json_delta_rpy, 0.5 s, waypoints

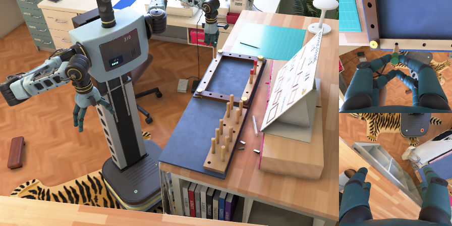R 400 -300 1218, 0 0 -100, 0 100 0, 112, tips 19 -66 131, 19 66 131, -19 66 131, -19 -66 131. L 166 506 1061, -2 4 -100, 49 -87 -4, 9, tips 19 12 129, 19 -14 130, -19 -4 127, -19 5 127. Base. Camera 1310 -572 2049, -61 40 -69, 62 78 -9

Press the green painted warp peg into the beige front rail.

{"right": {"position": {"x": 0.3, "y": -0.1, "z": -0.1}, "thumb": {"thumb_x": 0.0, "thumb_y": 0.1, "thumb_z": 0.0}, "index": {"index_x": 0.0, "index_y": -0.1, "index_z": 0.0}, "middle": {"middle_x": 0.0, "middle_y": -0.1, "middle_z": 0.0}, "ring": {"ring_x": 0.0, "ring_y": 0.1, "ring_z": 0.0}}, "left": {"position": {"x": -0.9, "y": 0.9, "z": -0.7}, "rotation": {"roll": 0.2, "pitch": 0.2, "yaw": 0.0}, "grip": 0.00, "thumb": {"thumb_x": 0.0, "thumb_y": -26.0, "thumb_z": -15.0}, "index": {"index_x": 0.0, "index_y": 43.0, "index_z": -34.0}, "middle": {"middle_x": 0.0, "middle_y": 32.1, "middle_z": -27.0}, "ring": {"ring_x": 0.0, "ring_y": -32.7, "ring_z": -27.1}}, "base": {"forward": 0.0, "left": -0.1, "turn_left": 0.0}}
